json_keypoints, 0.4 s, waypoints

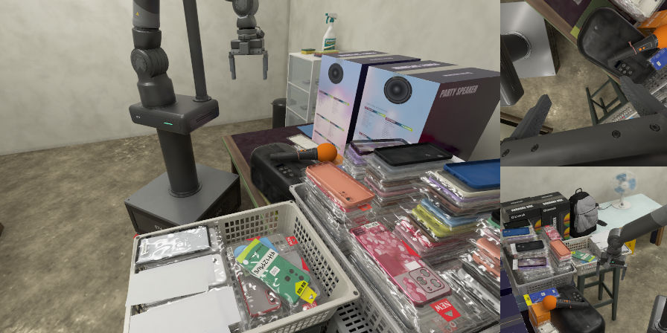R 6 451 516, 3 4 -100, -19 98 3, 110. Camera 840 898 715, -74 -40 -53, -46 89 -3
{"arm": {"points": [2.6, 446.2, 636.1, 18.3, 387.2, 514.1, -6.6, 514.7, 518.4]}}

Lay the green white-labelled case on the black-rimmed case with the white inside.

{"arm": {"points": [9.0, 449.3, 632.8, 22.4, 394.9, 510.4, 2.1, 515.1, 515.5]}}
